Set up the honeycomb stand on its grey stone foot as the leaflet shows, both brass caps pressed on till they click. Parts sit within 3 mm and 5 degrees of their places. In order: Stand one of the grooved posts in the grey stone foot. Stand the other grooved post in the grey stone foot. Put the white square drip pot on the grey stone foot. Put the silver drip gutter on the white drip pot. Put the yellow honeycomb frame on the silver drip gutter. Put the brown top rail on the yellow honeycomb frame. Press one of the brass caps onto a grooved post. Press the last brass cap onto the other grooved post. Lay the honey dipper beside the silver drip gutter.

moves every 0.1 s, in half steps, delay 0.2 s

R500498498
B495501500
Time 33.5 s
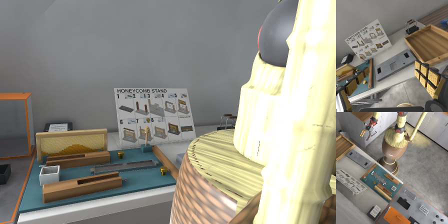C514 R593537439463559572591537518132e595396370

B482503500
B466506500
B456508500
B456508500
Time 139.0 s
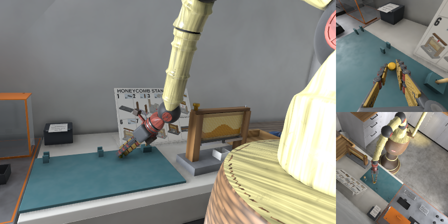C514 R462590462436571530542499591026e525445402

R522404504500504500500
R534400510500508500500
R548402514500514500500
R558406519500518500500
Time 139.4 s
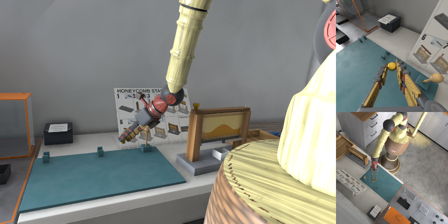C514 R465572463437571532544499590026e529432397

R566412521500518500500
R574420523500520500500
R580426525498520500500
R584430525498520500500
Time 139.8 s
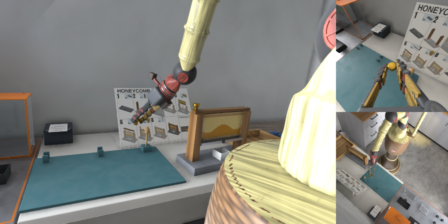C514 R478554467441571539555499584026e537416390

R588436525500520498500
R590440525500520498500
R594444525500520500500
R596448525500520500500
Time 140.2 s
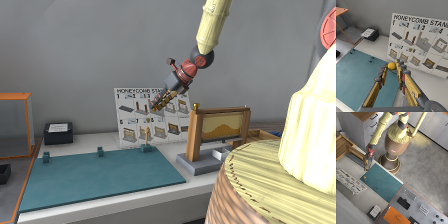C514 R496540473448571547566499575026e547405383

R598454523500520500500
R600456523500520498500
R602460523500520498500
R602462523502520500500
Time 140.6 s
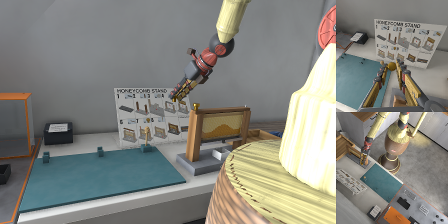C514 R516530478455571554576500565026e556398378

R602468521502520500500
R604472519500520500500
R604474519500520500500
R606476519500518500500
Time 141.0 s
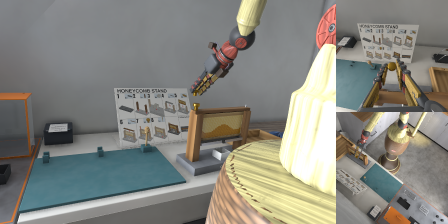C514 R538524483463571560585500553026e563394374

R606482517502518498500
R608486515502518498500
R608492511500518500500
R608494511500516500500
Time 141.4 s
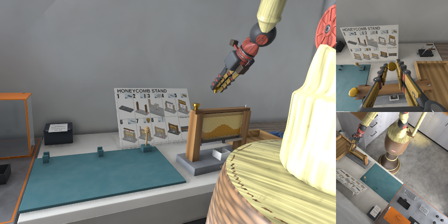C514 R560520488471571564591499542026e571392373

R606502509500512498500
R600510505500508498500
R582520501
R560526499
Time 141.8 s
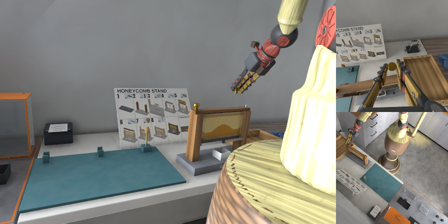C514 R583521490477571566594500533026e579393375

R530530496
R510526496
R500514496
hold
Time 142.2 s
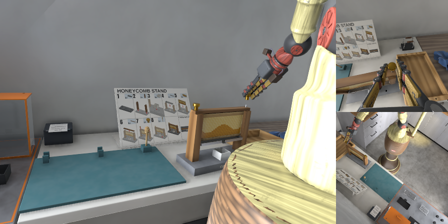C514 R594527491478571567595500532026e586398379

R500496496
hold
hold
hold
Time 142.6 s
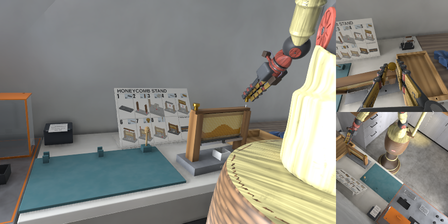C514 R594528490478571567595499532026e586399380

R500500496
R500504494502500502500
R500508494
R500508496
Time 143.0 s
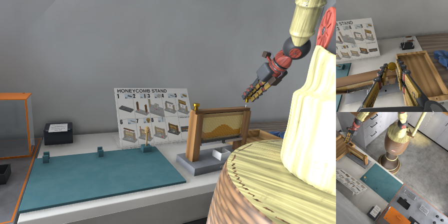C514 R594529490478571567595499532026e586399380

R500508498
R500508498
R500506496
R500502496
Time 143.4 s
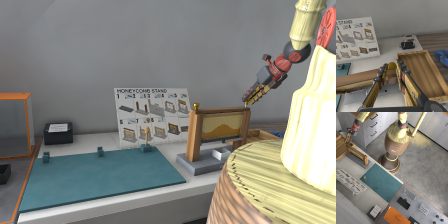C514 R594532490477571567595500532026e587401381

hold
hold
R500496496
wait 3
R500502496
R500508496
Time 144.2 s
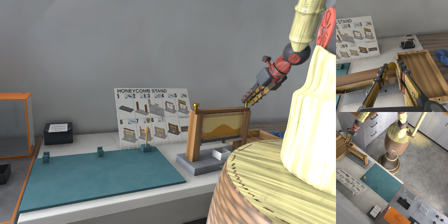C514 R594533490478571567595500532026e587402382

R500510496
R500508496
R500510496
R500514496
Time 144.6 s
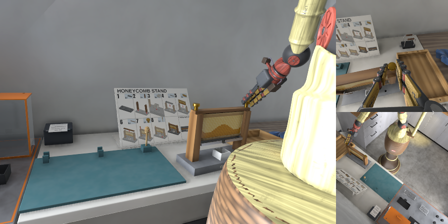C514 R594535490478570567595500532026e588403383

hold
Re504498518
R500508496496500498500
R500502494
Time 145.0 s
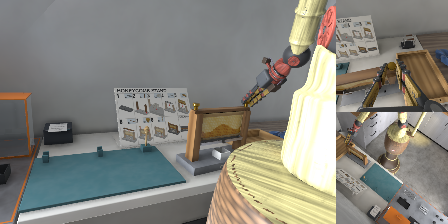C514 R594535490477569568595500532026e588404383

R498498494
R498494494
R500492496
R500492496
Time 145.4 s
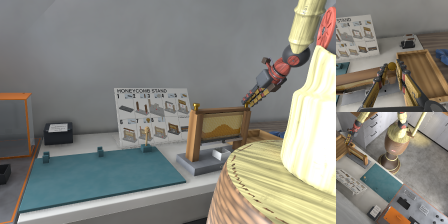C514 R594535490478571567595500532026e588402383

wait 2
R500494496
R500496496500500502514
R500498496
hold
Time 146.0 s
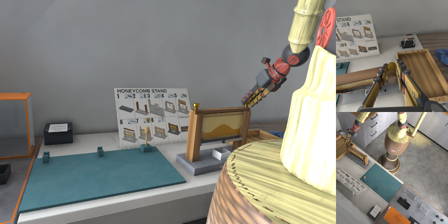C514 R594535490478571567595500532026e588402383

hold
hold
hold
hold
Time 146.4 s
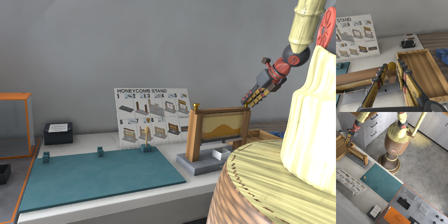C514 R594535490477571567595500532035e588402383

R500496496
R500494494
R502480486
R504464478
R502454472
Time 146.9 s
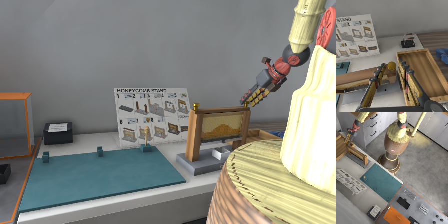C514 R594534490477571567595500532040e588402383

R492454470500498500506
R464456474500494500500
R436458477500490500500
R410468483500478500500
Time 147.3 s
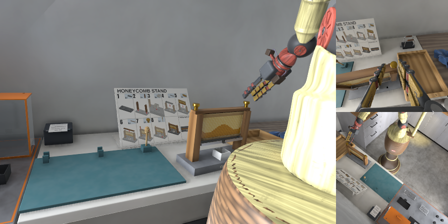C514 R593525485477571567595500533040e586396376

R394478491500468500500
R388492499500464500500
R388502505500462500500
R390510509500462500500
